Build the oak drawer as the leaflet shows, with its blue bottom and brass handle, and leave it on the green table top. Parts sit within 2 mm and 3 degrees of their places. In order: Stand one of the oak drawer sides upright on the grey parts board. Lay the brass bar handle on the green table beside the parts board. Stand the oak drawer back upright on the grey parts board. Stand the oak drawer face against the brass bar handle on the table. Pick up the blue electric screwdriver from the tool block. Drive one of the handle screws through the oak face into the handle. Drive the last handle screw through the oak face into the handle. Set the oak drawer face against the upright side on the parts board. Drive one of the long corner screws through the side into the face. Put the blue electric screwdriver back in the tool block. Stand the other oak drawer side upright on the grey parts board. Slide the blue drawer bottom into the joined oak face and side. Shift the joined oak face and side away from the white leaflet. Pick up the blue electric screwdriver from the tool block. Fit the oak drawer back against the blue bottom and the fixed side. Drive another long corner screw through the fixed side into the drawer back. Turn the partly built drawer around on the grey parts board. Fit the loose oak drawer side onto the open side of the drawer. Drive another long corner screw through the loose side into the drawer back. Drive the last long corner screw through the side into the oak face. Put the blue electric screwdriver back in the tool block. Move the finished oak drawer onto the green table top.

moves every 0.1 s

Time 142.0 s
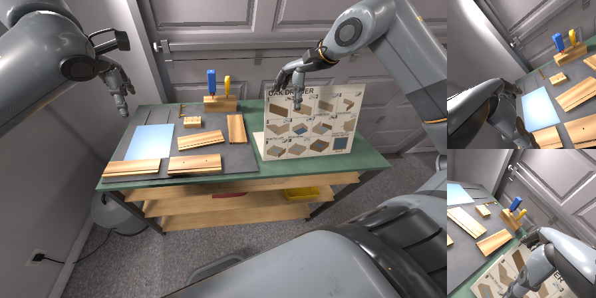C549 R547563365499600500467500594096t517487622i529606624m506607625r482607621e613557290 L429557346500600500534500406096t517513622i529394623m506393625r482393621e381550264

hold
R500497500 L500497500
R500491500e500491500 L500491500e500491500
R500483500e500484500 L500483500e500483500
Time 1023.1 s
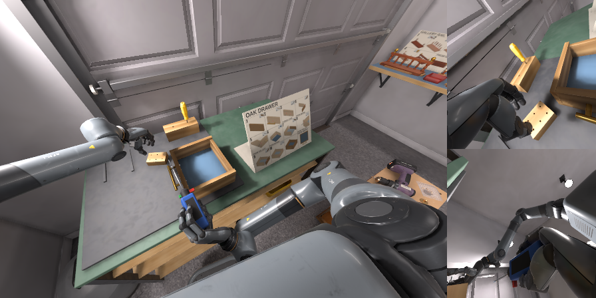C549 R472621293446469579443444439034t500521621i525566623m506577624r486568620e577599307 L413625364501600503488503401036t517480624i526427625m506427625r485427621e377554258

R531530452504501499500 L535499510498478499500
R530530453498502496500 L538502510498477499500
R529527456490503493500 L539506510499476500500
R526524462485504491500 L539508508499476501500e528513532
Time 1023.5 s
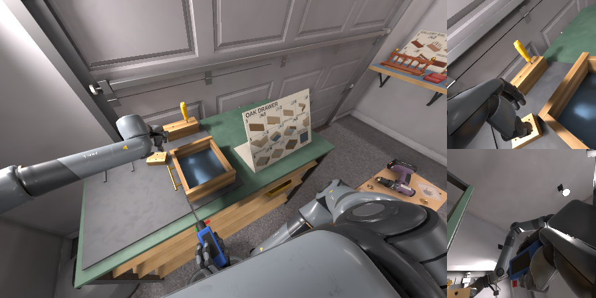C549 R484632275447471579440447440034t500521621i525566623m506577624r486568620e581606296 L426626368501600501518501402036t517480624i526427625m506427625r485427621e385562269

R519520473483503491500 L534508506499480501500
R511516486485502493500 L525506505500485501500
R503513497490502495500 L514505503500491500500
R498511504 L505503501500496500500
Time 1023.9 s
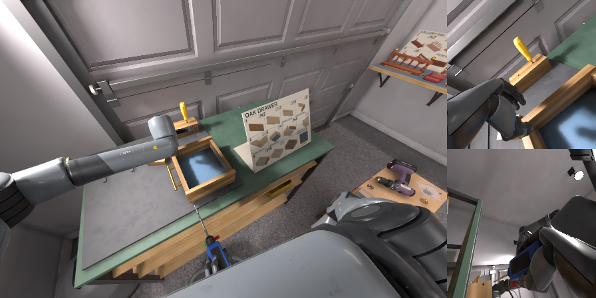C549 R491642266449497586431442457034t500521621i525566623m506577624r486568620e585608289 L439629371500600500544500410036t517480624i526427625m506427625r485427621e394565278

R496507506499500499500 L501501500
R496504505
L501500500500500500500
R500500501
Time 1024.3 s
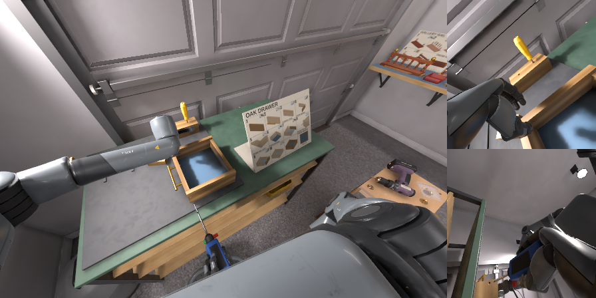C549 R490645268449498586431442457034t500521621i525566623m506577624r486568620e584608289 L440629371500600500545500411036t517480624i526427625m506427625r485427621e395566278

hold
hold
hold
hold
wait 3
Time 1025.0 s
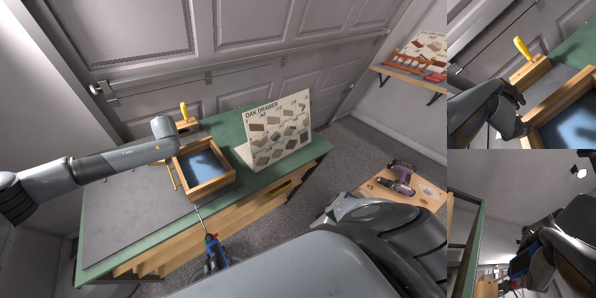C549 R490645268449498586431442457034t500521621i525566623m506577624r486568620e584608289 L440629371500600500545500411036t517480624i526427625m506427625r485427621e395566278

R499500501 L500502500t500498500i500502500m500503500r500503500
R498500502 L499504500t500496500m500502500
R497500503 L499509501t501487498i499507499m500504499
R496500505 L499513502t500497500i500501500m500501500
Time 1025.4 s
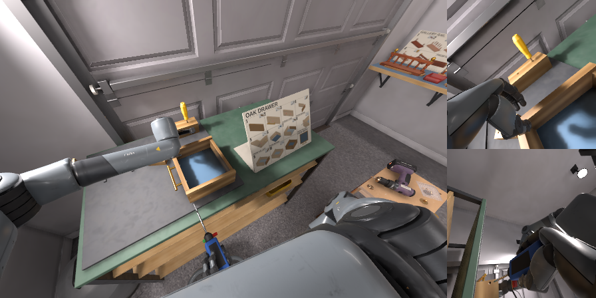C549 R489645269449498586431442457034t500521621i525566623m506577624r486568620e584608289 L439632371500600500545500411025t517472623i525432624m506430624r485429621e395567278

R495500506 L500517501t500502500
R495500507 L500519501
R495501506 L500519501t500503500
R496500505t514545483 L500516500
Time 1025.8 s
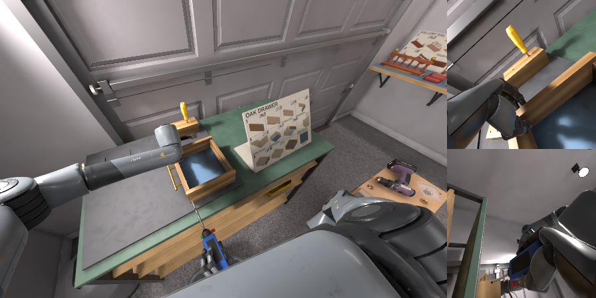C549 R487645272449498586431442457034t500521621i525566623m506577624r486568620e583608290 L439640372500600500545500411030t517476623i526430624m506430625r485430621e397571279

R497500504 L500511500
L500507499
R499500501
hold
